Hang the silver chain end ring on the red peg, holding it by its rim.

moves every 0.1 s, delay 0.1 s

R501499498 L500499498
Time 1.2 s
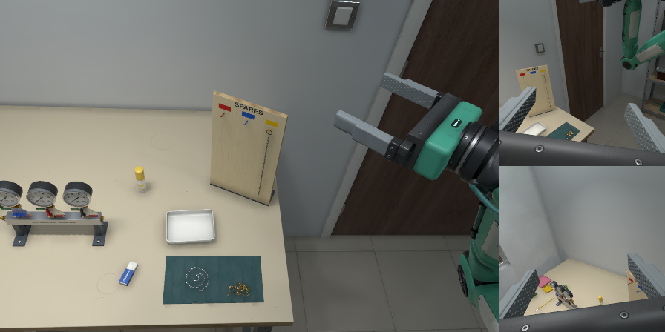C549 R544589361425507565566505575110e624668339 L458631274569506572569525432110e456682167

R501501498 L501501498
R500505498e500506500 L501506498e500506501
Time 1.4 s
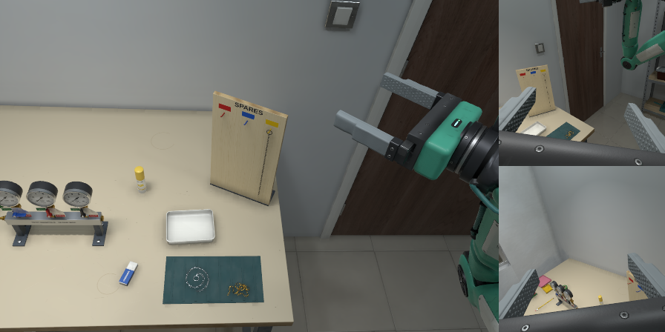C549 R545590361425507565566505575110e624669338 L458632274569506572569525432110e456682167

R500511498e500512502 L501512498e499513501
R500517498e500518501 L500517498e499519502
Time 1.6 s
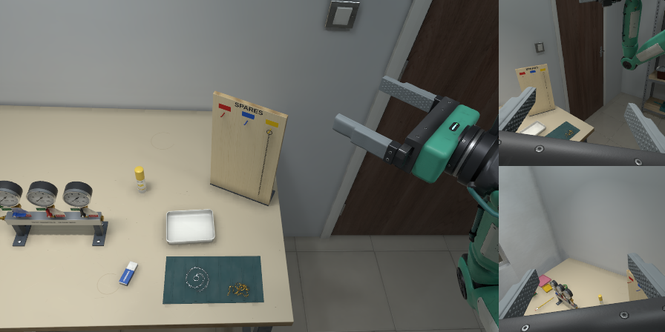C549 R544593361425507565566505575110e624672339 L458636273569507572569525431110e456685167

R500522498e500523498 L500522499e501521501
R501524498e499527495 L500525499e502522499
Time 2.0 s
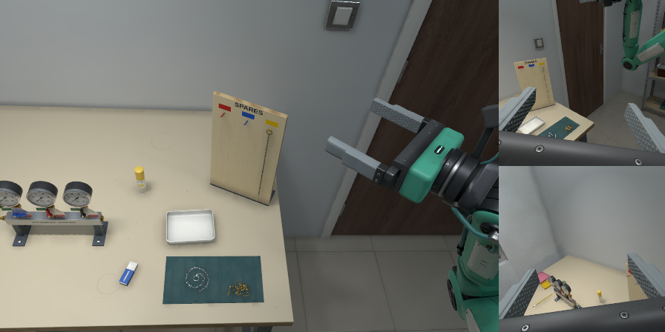C549 R544603361425507565566505575110e624682337 L458645274569506572569525432110e457695167

R501519498e500519501 L500519498e499520501
R501519498e500520501 L500519498e499520501
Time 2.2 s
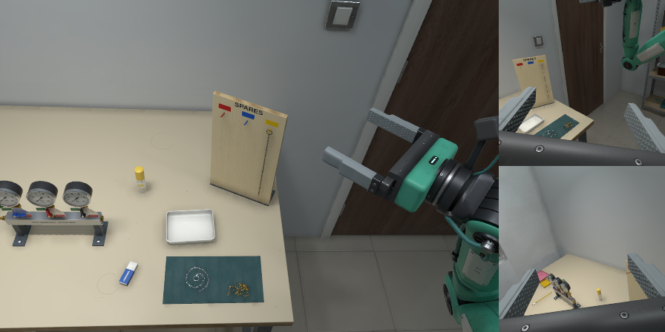C549 R545607361425507565566505575110e624687337 L458650273569506572569525432110e457700167

R500518498e500519501 L500519498e499520501
R500518498e500519501 L501519498e500520501
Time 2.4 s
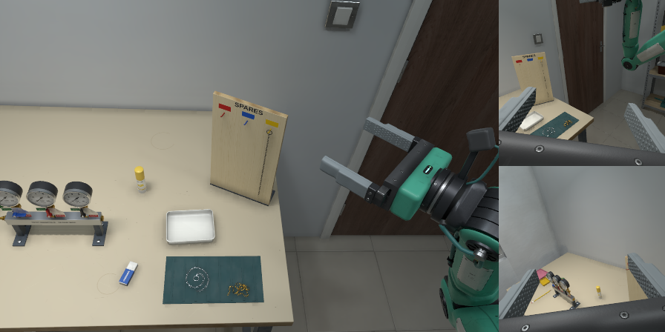C549 R544612361425507565566505575110e624691337 L458654273569506572569525432110e457704167

R501518498e500520500 L501519498e500519501
R501518498e500519500 L500518499e499518501
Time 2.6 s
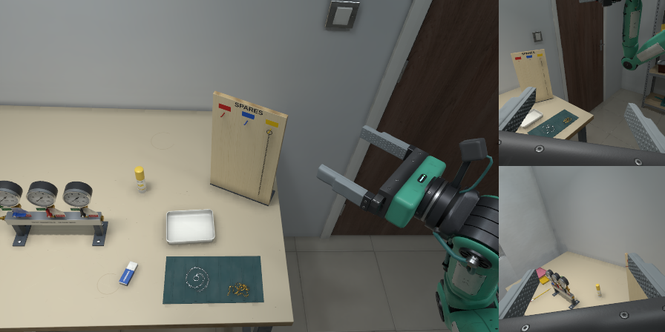C549 R544616361425507565566505575110e624696337 L458659273569506572569525431110e457709167

R500518498e500519500 L500518499e499519501
R500518498e500519501 L501518498e500519501
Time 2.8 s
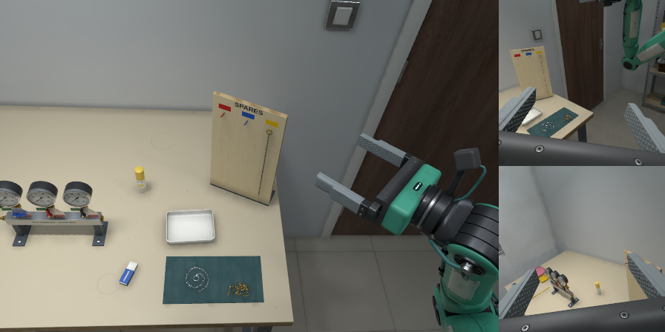C549 R544621361425507565566505575110e624700337 L458663274569506572569525432110e457713167

R501518498e500519501 L501518498e500519501
R501517498e500518502 L500517498e499519502
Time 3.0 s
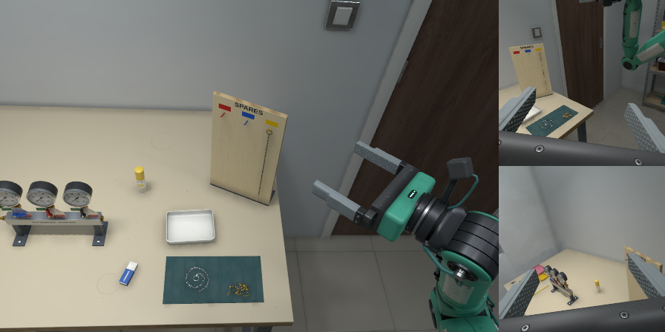C549 R544625361425507565566505575110e624704337 L458667274569506572569525431110e457717167

R500513498e501513505 L500513498e498518503
R500507498e501507505 L500507498e498511503
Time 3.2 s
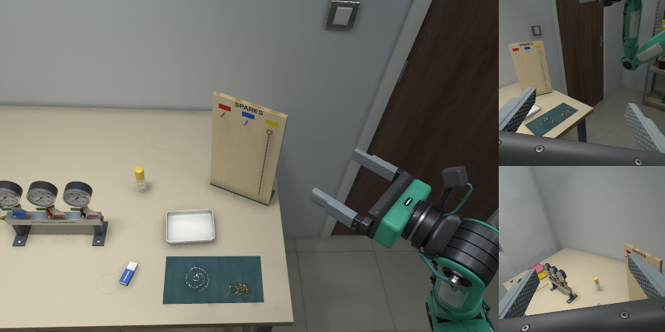C549 R544628361425507565566505575110e624708338 L458670273569506572569525432110e456721167

Le499504501
L501500498
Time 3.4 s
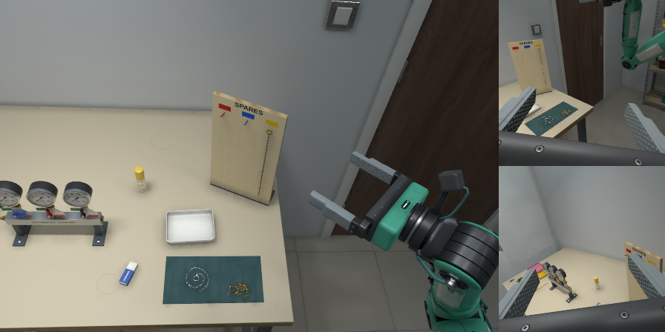C549 R544629361425507565566505575110e624708339 L458671273569506572569525431110e456722167

hold
hold
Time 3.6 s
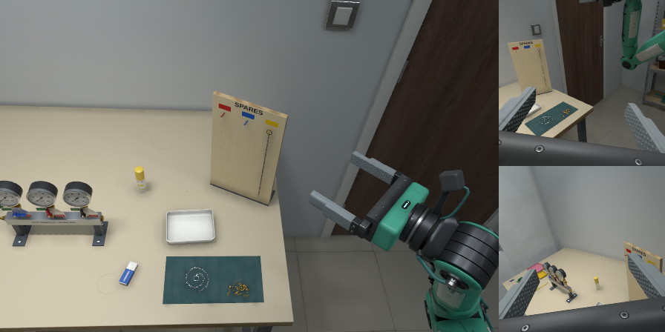C549 R544629361425507565566505575110e624708339 L458671273569506572569525431110e456722167

hold
R498502501499501500500
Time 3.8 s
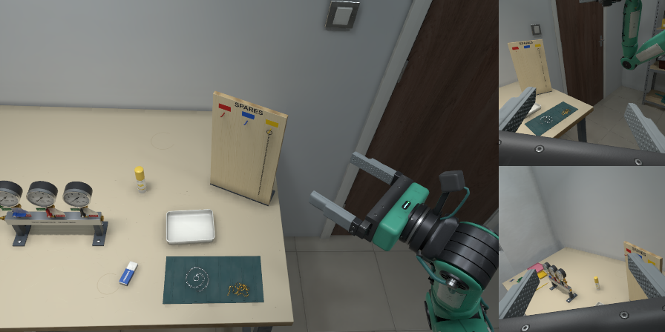C549 R544629361425507565566505575110e624708339 L458671273569506572569525431110e456722167

R495505503498503500500
R490510506497505500500
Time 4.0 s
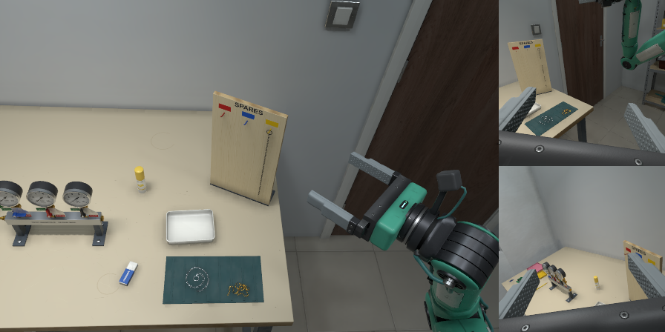C549 R543630362426508567567506574110e624708339 L458671273569506572569525431110e456722167

R485515509496507500500
R480520513494509499500
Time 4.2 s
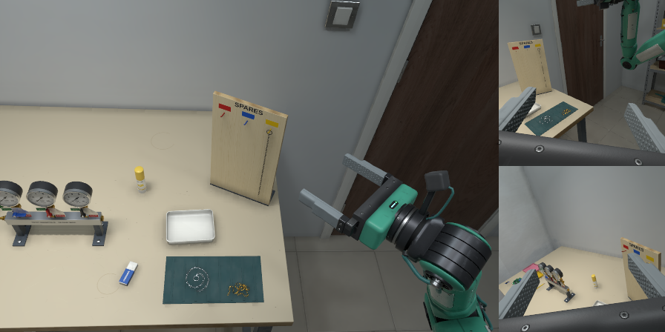C549 R540634364430510570571509570110e623708339 L458671273569506572569525431110e456722167

R476525516492511499500
R472529519490513499500
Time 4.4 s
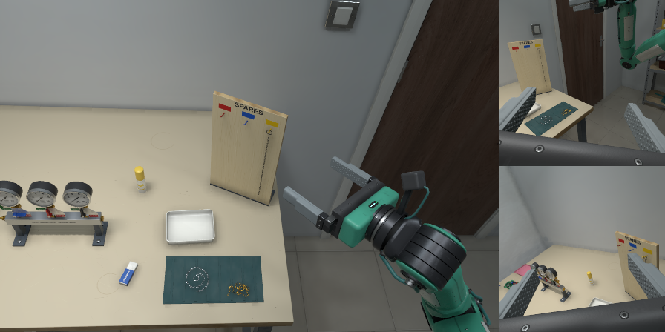C549 R534639368436515575577512563110e621707341 L458671273569507572569525432110e456722167

R470531521489514499500
R469531519490514500500e480488512
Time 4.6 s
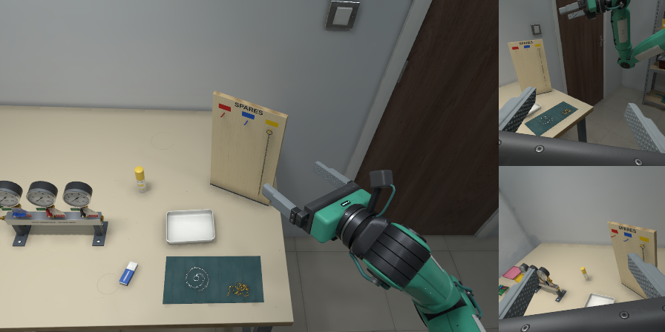C549 R527647373445522580583516553110e616705343 L458671273569507572569525432110e456722167

R469530518490513500500e500461522
R473530517490513499500e507443528
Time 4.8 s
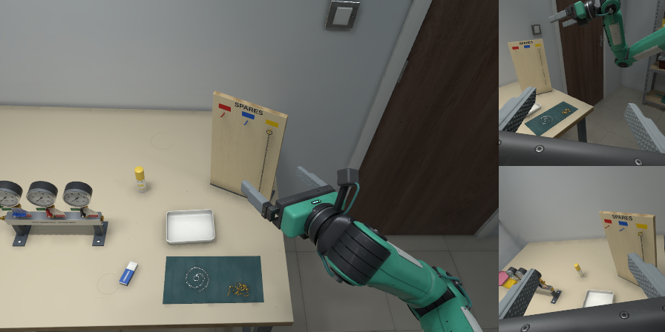C549 R520654378453529584588520542110e615698348 L458671274569506572569525431110e456722167

R476533517490513499500e495450523
R477535515490514499500e480467516
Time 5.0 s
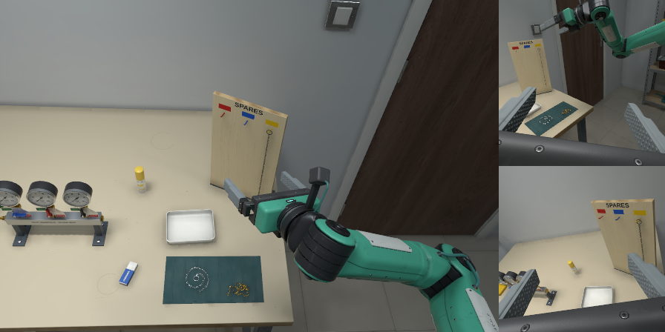C549 R514661382463535586592522531110e614686353 L459671273569507572569525432110e456723167

R477536511489514499500e469484510
R479538506489514499500e466495506
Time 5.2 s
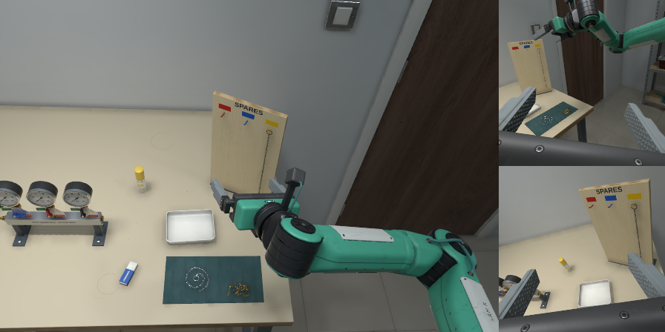C549 R509669385473542586595523519110e608682355 L458671273569506572569525432110e456722167

R483540501489514499500e466502502
R486541497489514499500e470498502
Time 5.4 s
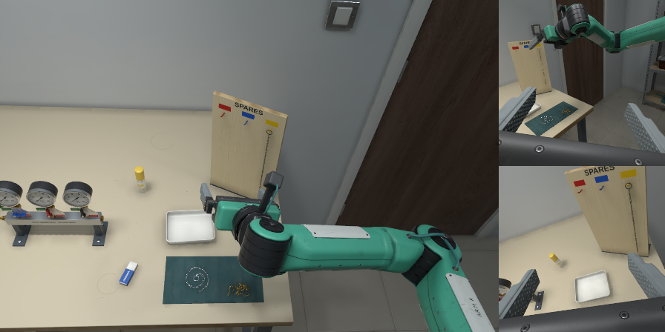C549 R505679386483550585597524506110e601682356 L458671274569506572569525431110e456722167

R488543494489514500500e473494502
R490543492489514500500e473494501
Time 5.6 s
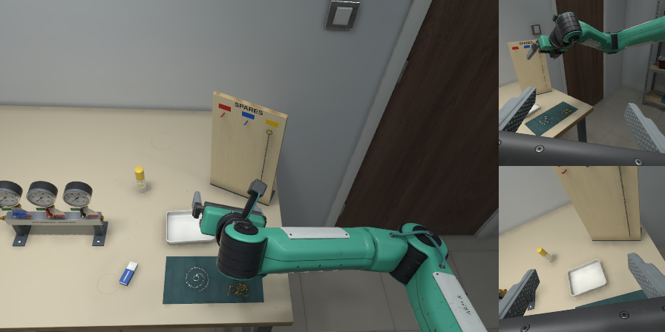C549 R502689385492557582597524493110e595681357 L458671273569506572569525431110e456722167

R490544492489514499500e473493501
R489543492489514499500e471493500
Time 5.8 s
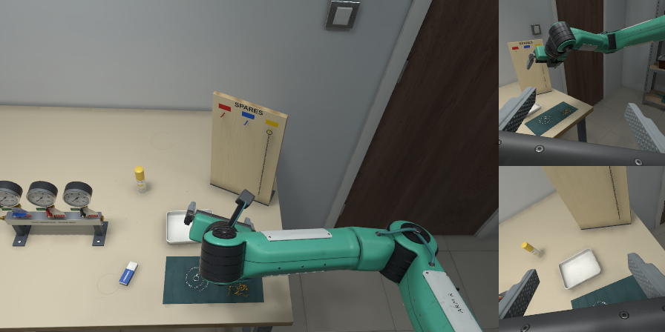C549 R500699384501563577596522480110e589679357 L458671273569506572569525432110e456722167

R490543492489515499500e471493499
R490543491489515499500e471493498
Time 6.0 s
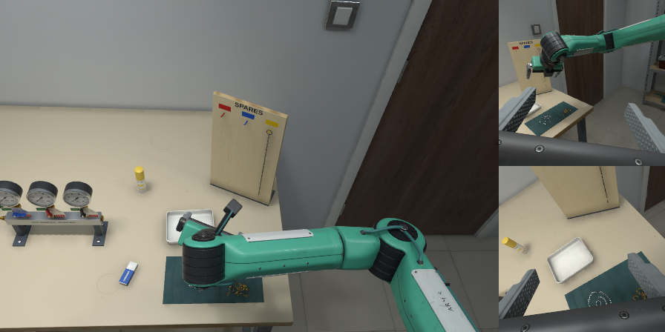C549 R497709382511570571593519467110e583678357 L458671273569506572569525432110e456722167

R489543491489514500500e471493497
R489542491489514500500e469495495
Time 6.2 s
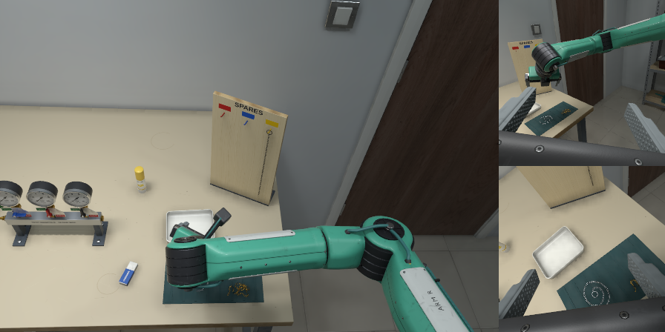C549 R494722380521576561587514453110e577676356 L458671273569506572569525431110e456723167

R489542491489514499500e469498493
R489540491490513499500e470507490
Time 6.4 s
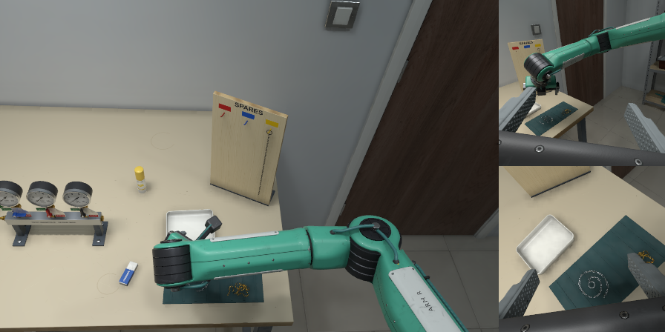C549 R492729379526580554583510445110e571676355 L458671273569506572569525432110e456722167

R490535492491512500500
R492530492492511500500
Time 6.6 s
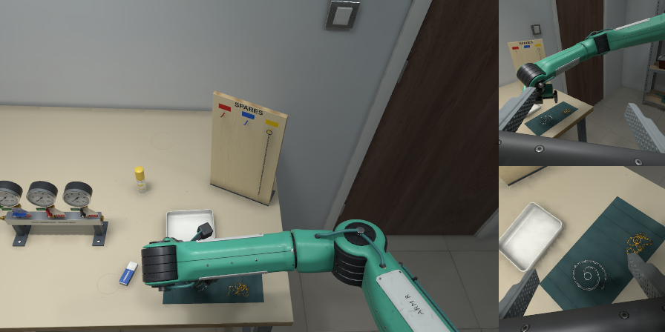C549 R490737377532583546577506437110e565679352 L458671273569506572569525432110e456722167

R494524494493508500500
R495517495495505501500
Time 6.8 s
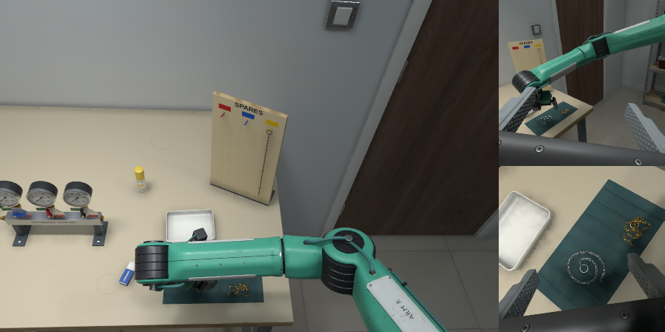C549 R488743376535585538573501431110e561682350 L458671273569506572569525431110e456722167

R497510497498504501500
R499505497499502500500
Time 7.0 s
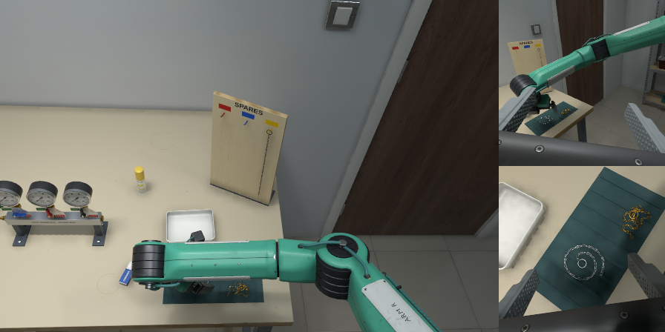C549 R487746375536586535570500428110e560683349 L458671273569506572569525431110e456723167

hold
hold
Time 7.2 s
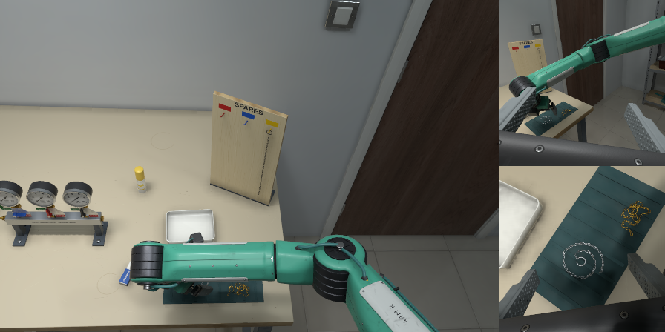C549 R487746375536587535570500429110e559683348 L458671273569506572569525431110e456723167

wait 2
R501498499
R501497499
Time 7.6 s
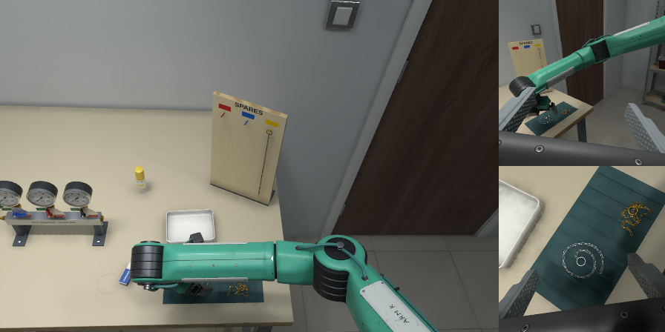C549 R487746375536587535570500429110e560683349 L458671273569506572569525431110e456723167

hold
hold
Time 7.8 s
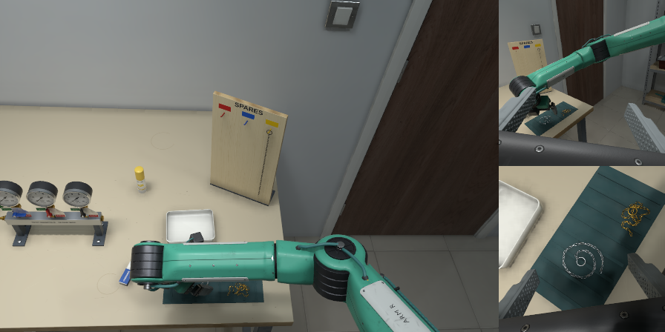C549 R487746375536587535570500429110e560683349 L458671273569506572569525431110e456723167

R503502501500500500460
R504505503500501500460
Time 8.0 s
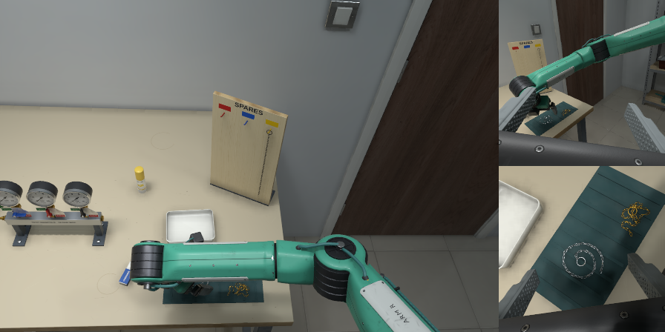C549 R487746376536587535570500429105e560683349 L458671273569506572569525431110e456723167

R505510505500501500460
R506513507500501500460
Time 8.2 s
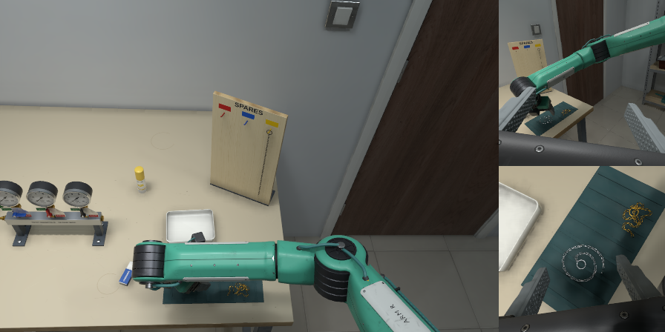C549 R488749377536587535569500428065e560684348 L458671273569506572569525431110e456723167

R506514506500501500460
R505513505500501500476
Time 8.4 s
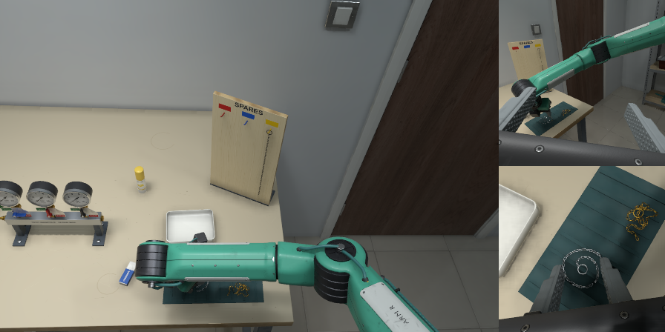C549 R490752379537587534569500427025e560685348 L458671273569506572569525431110e456723167

R503508502
R502503500
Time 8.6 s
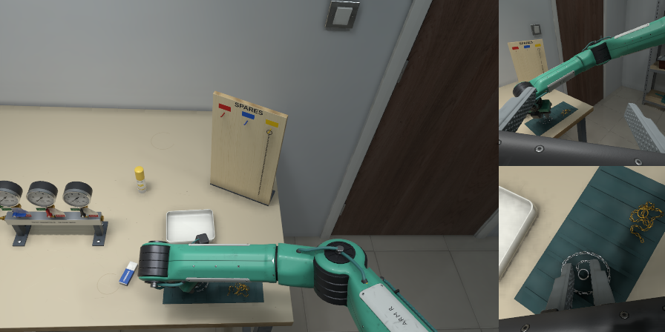C549 R490755380537587534568499427021e560686348 L458671273569506572569525431110e456723167

R501501499
hold
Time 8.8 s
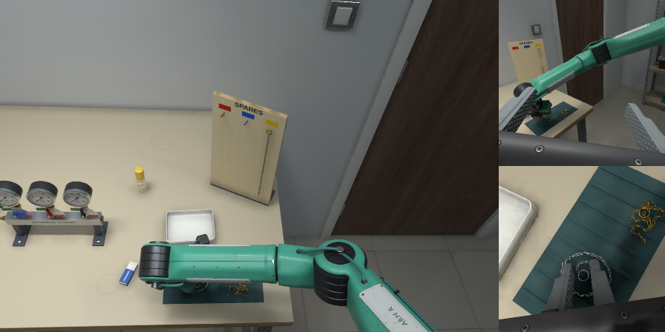C549 R490755380537587534569500427021e561686348 L458671273569506572569525431110e456723167

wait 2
R500500499
R499502499
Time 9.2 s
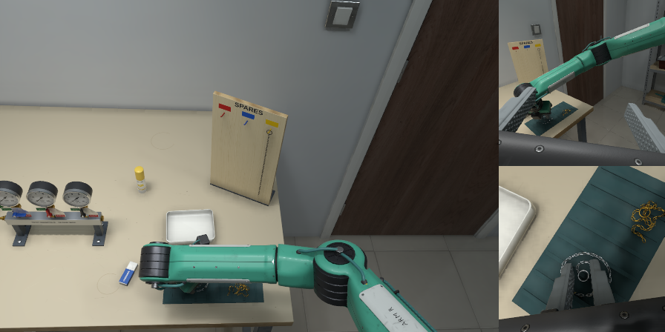C549 R490755380537587534569500427021e560687348 L458671273569506572569525431110e456723167

R499504499
R499504499
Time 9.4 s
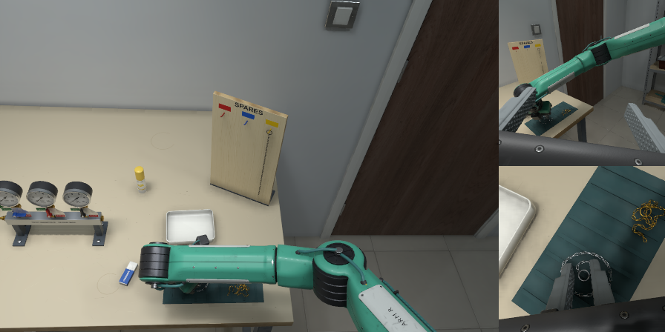C549 R490756380537587534568500427021e560687347 L458671273569506572569525431110e456723167

R500503499
R500502499
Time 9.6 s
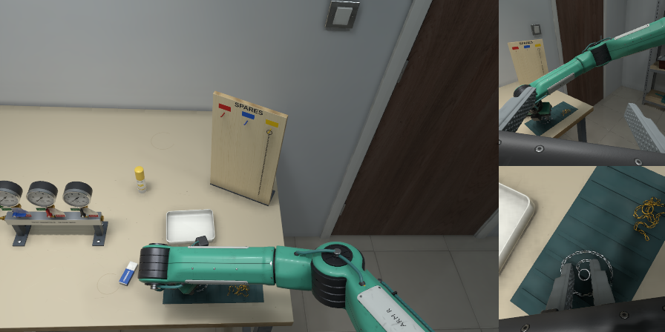C549 R490757380537587534568499427021e559687347 L458671273569506572569525431110e456723167

hold
hold
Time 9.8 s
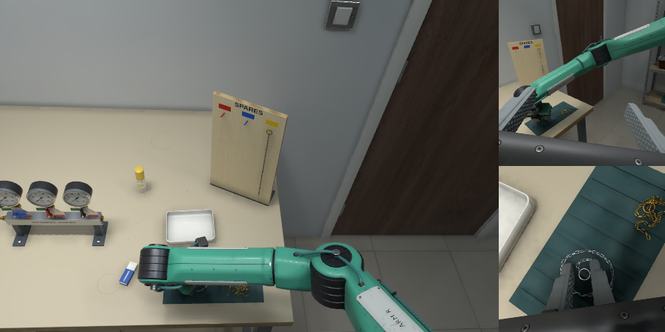C549 R489758380537586534568500427021e559688347 L458671273569506572569525431110e456722167

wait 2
R501499499500500500497
hold
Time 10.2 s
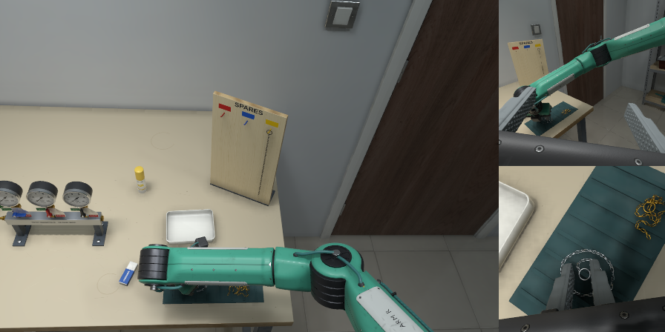C549 R489758380537586534568500427021e559688347 L458671273569506572569525431110e456723167

R501500499500500500497
hold
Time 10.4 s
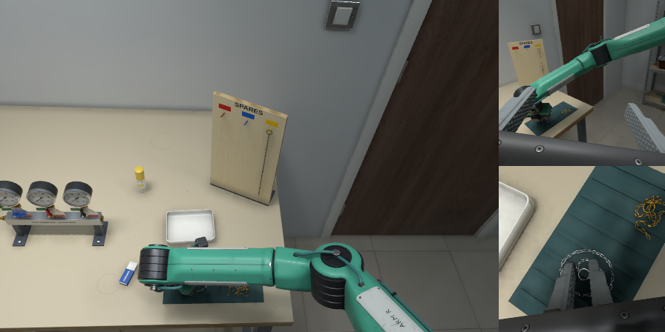C549 R490758380537586534568499427016e559688347 L458671273569506572569525431110e456723167

R500499499500500501497
hold
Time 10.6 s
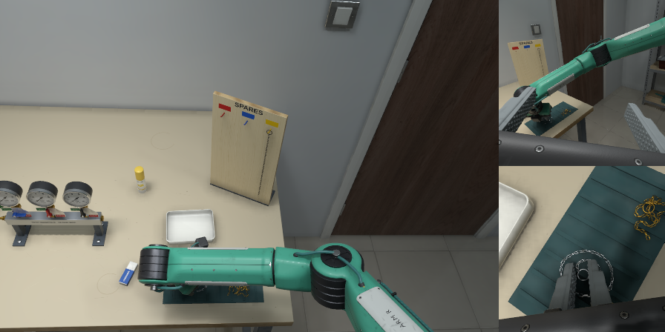C549 R490758380537586534568499427015e559688347 L458671273569506572569525431110e456723167

hold
hold
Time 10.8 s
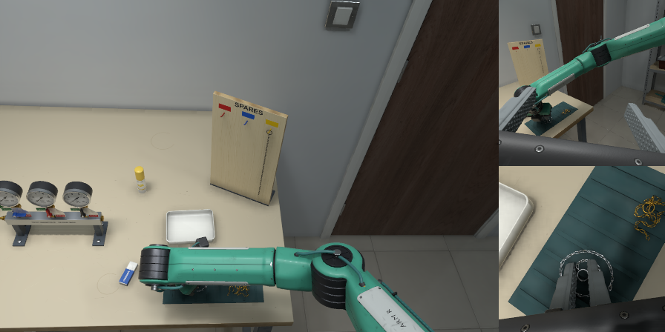C549 R490758380537587534568500427015e560688347 L458671273569506572569525431110e456723167

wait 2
R500497499501499500500
R500494499
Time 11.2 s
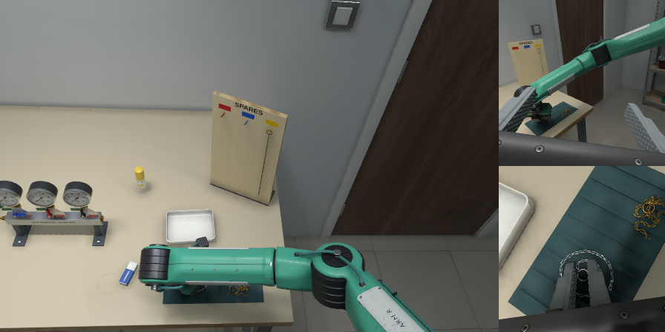C549 R490758380537586535569500428015e560687347 L458671273569506572569525431110e456723167

R500487500501500499500
R501480502502499499500
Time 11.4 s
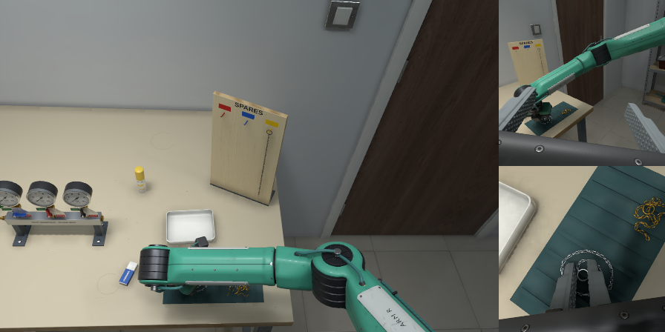C549 R490755380537586535569500428015e560687347 L458671273569506572569525431110e456723167

R501472503504498498500
R501466504505498497500
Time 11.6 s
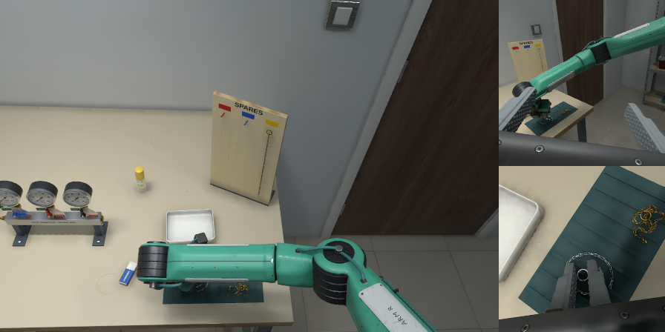C549 R490750381537584538570501429015e560684349 L458671273569506572569525431110e456723167

R501458505505498496500
R501453507506497495500
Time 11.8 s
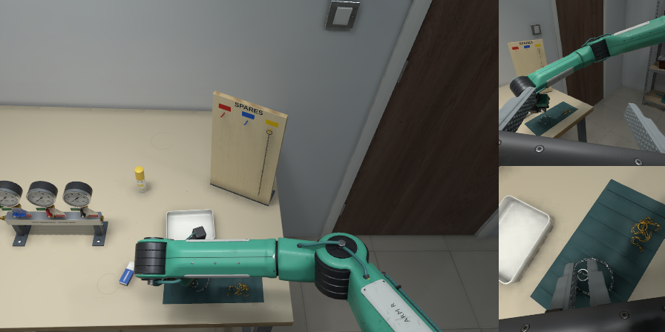C549 R490741382539582542571502430015e560680350 L458671273569506572569525431110e456723167

R501450508507496495500e495470506
R501449507508496495500e493461506
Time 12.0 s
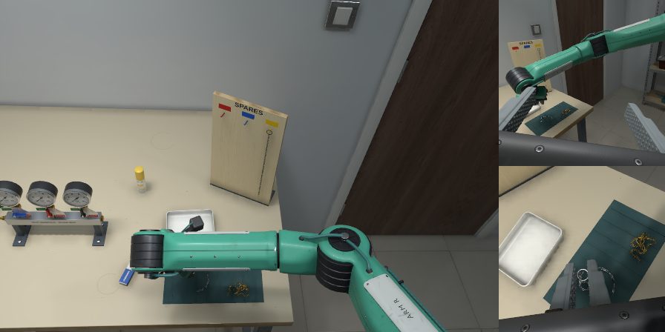C549 R490730384541578548574503433015e560674352 L458671273569506572569525431110e456723167

R501448507508496495500e493453505
R501449507508497495500e491452502
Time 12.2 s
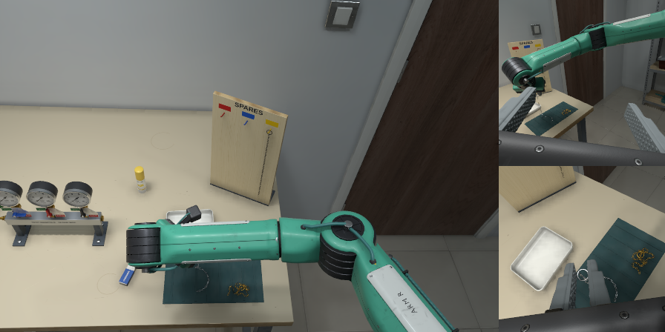C549 R490719386542573554576504435015e559663353 L458671273569506572569525431110e456722167

R502451510508497494500e491456500
R501454512508496494500e493461497
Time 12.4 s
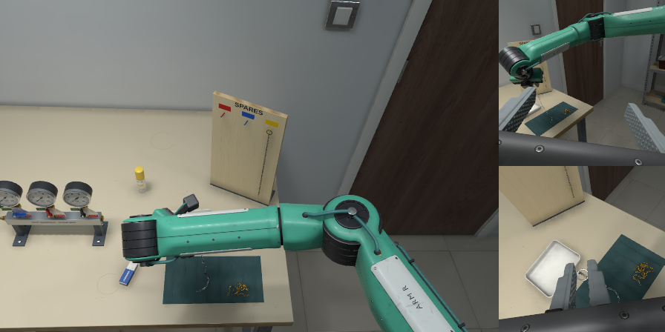C549 R490708388543568559578505437015e558653353 L458671273569506572569525431110e456722167

R502459516508496494500e495472497
R502464520509496494500e496482497
